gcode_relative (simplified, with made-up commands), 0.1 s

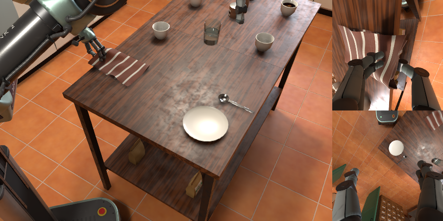R 623 -14 591, 0 0 -100, 0 100 0, 126, tips 0 -75 146, 12 74 147, -12 74 147. L 284 565 19, 36 -38 -85, -58 62 -52, 18, tips 0 19 145, 12 -16 146, -12 -16 147. Camera 357 -608 951, 13 64 -76, 98 -21 -1

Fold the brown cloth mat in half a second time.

T2 G91 G1 X-0.2 Y1.3 Z-1.2 A0.0 B0.0 C0.0 S9.4
T2 M100 (thumb) 0.0 -1.5 0.0
T2 M100 (index) 0.0 1.4 0.0
T2 M100 (middle) 0.0 1.4 0.0
